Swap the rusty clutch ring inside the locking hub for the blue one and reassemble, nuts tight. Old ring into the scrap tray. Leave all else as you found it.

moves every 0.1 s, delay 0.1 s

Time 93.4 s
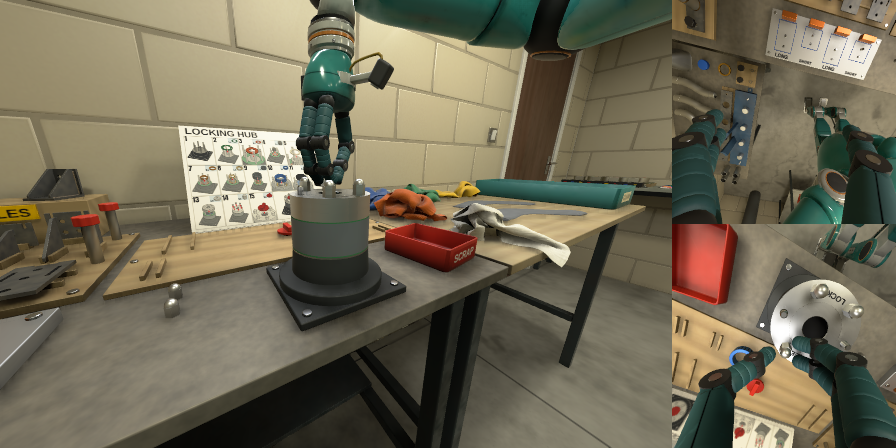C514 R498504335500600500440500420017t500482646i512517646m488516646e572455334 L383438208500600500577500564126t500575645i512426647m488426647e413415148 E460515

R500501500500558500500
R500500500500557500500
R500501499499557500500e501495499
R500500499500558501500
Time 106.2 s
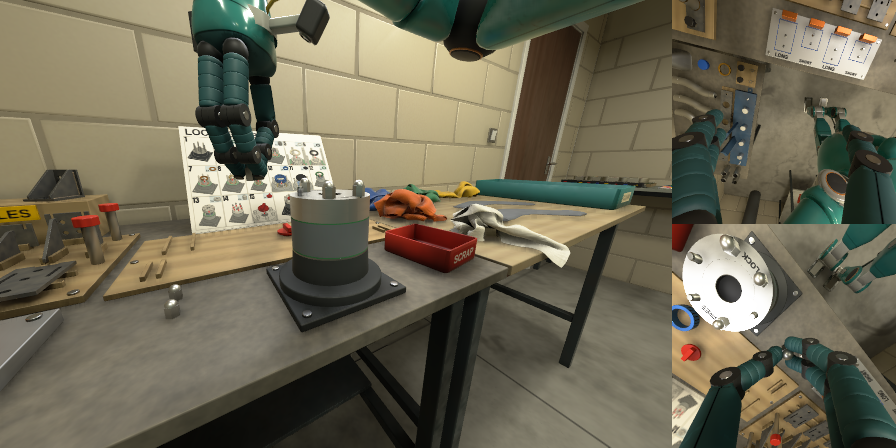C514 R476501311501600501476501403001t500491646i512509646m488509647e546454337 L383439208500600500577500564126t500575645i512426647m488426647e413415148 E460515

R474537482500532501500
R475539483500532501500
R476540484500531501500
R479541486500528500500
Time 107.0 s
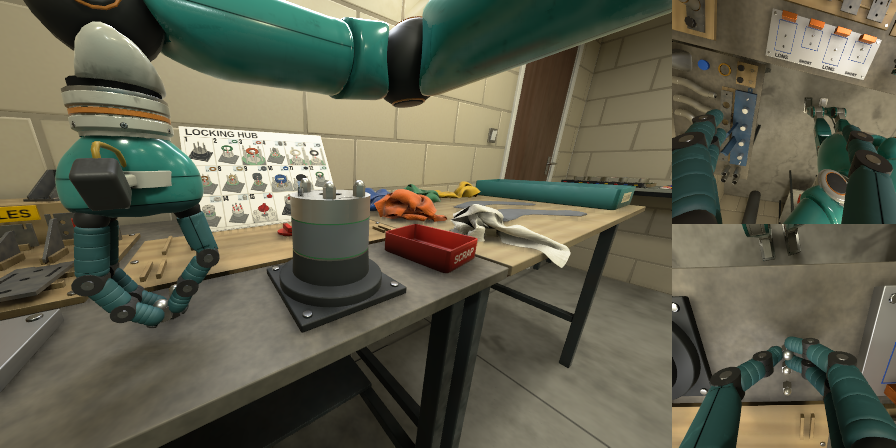C514 R458533299501600500413500450001t500491646i512509646m488509647e523469334 L383439208500600500577500564126t500575645i512426647m488426647e413415148 E460515

R500510500
R500507500
R500505500
hold
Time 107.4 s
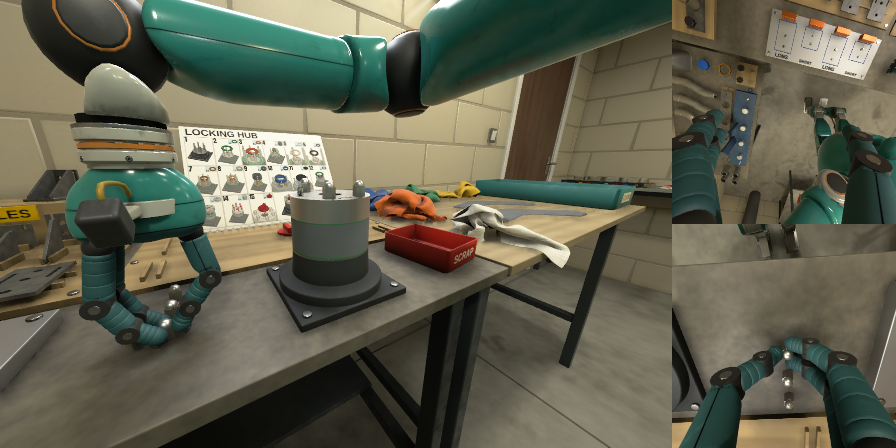C514 R458538299500600500413500451001t500491646i512509646m488508647e523472334 L383439208500600500577500564126t500575645i512426647m488426647e413415148 E460515

hold
Rt500504498i500497499m500498499
Rt500501500i500500501m500499500
Rt500499500i500502500m500502500
Rt500497500i500503500m500503500
Rt500496500i500504500m500504500
Rt500492500i500507500m500507500
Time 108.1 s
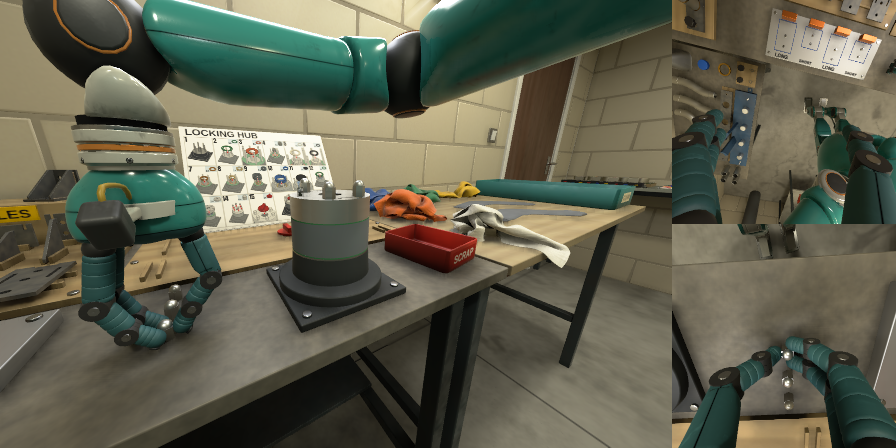C514 R458538299500600500413500451004t500489646i512511646m488510646e523472334 L383439208500600500577500564126t500575645i512426647m488426647e413415148 E460515

Rt500492500i500508500m500507500
Rt500492500i500504500m500505500
Ri500501500m500502500
Rt500496500
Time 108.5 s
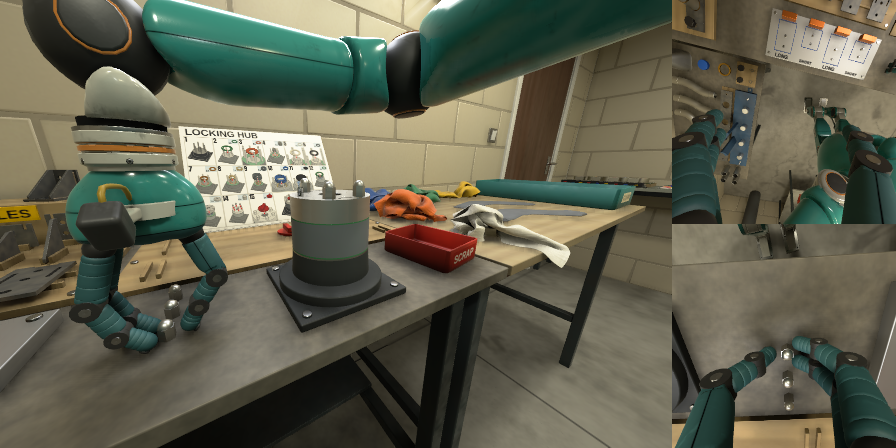C514 R458538299500600500413500451018t500482645i512518647m488517646e523473334 L383439208500600500577500564126t500575645i512426647m488426647e413415148 E460515

R500493500500501500500t500498500m500499500
R500478500500504500500t500502499i500498499m500498499
R502466501500511500500t500507498i500496499m500496499
R505461503500522500500t500503500i500499500m500500501
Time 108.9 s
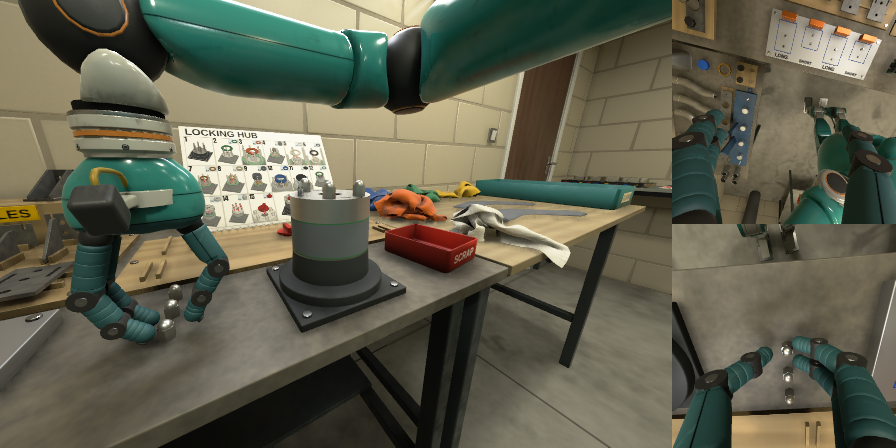C514 R458534299500600500412500453020t500479645i512517646m488517646e523470334 L383439208500600500577500564126t500575645i512426647m488426647e413415148 E460515

R511461507500533500500i500499500m500499500
R516464511500541500500t500502499i500497499m500497499e520476504
R520467514500545500500t500500501i500502501m500501500e523475503
R523467515500546500500i500502501
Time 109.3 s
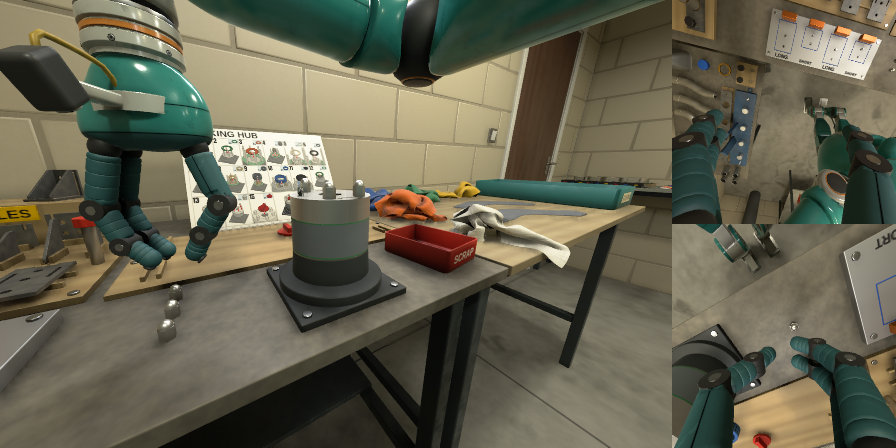C514 R463517301500600500400500498015t500483645i512515646m488515646e529461335 L383439208500600500577500564126t500575645i512426647m488426647e413415148 E460515

R524468515500546500500
R524469516500546499500
R528474515499546499500
R534481512500546500500e539483498
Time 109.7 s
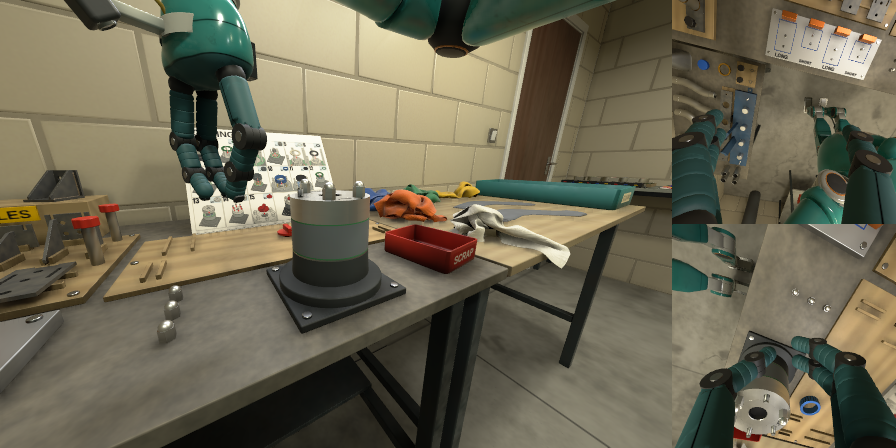C514 R473503308500600500422500563016t500483646i512516647m488516646e541452336 L383439208500600500577500564126t500575645i512426647m488426647e413415148 E460515

R540489510500545500500e545486496
R542496508500543500500e547490494
R537503505500535500500
R526507503500522499500
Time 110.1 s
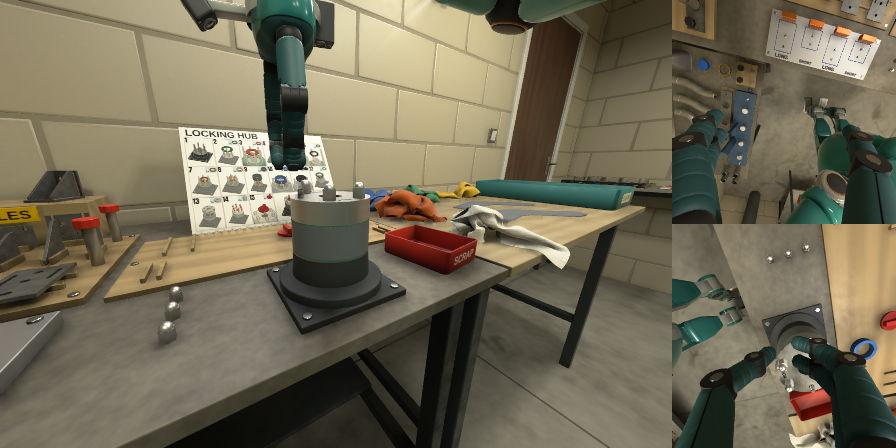C514 R490497313499600500479500598016t500483646i512516647m488516647e561446334 L383439208500600500577500564126t500575645i512426647m488426647e413415148 E460515

R515506503500511499500
hold
R501501500500501500500
hold
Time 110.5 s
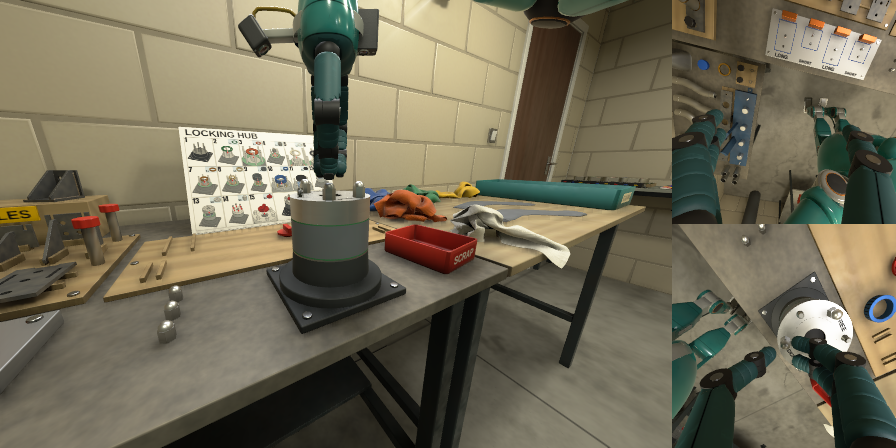C514 R498500313500600500501500600016t500483646i512516647m488516647e569446333 L383439208500600500577500564126t500575645i512426647m488426647e413415148 E460515

hold
R499506500
R499512499
R500514499
